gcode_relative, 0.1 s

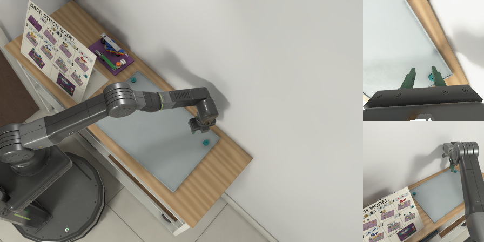R 666 -424 921, 0 1 -100, 89 -46 0, 42. Base. Camera 96 -619 2376, 35 18 -92, 67 -73 11

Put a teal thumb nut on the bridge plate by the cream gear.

G91 G1 X-0.8 Y-18.8 Z-3.8 A-0.3 B0.3 C4.6 S41.5
